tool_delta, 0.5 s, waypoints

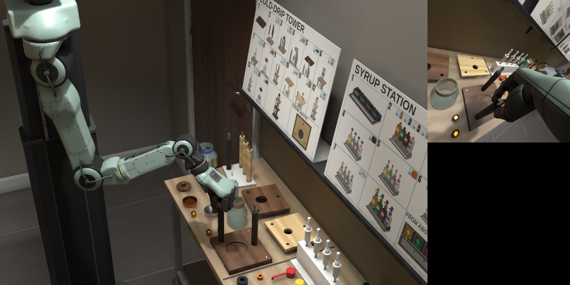R 13 1351 1706, 0 100 0, 90 0 -45, 3, tips 9 38 149, 31 66 150, 8 54 84, -14 51 74. Base. Camera 1520, -1 54 84, 100 1 0

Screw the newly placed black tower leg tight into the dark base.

R501500501500500500497t514515494i494488494m500500499r500500499
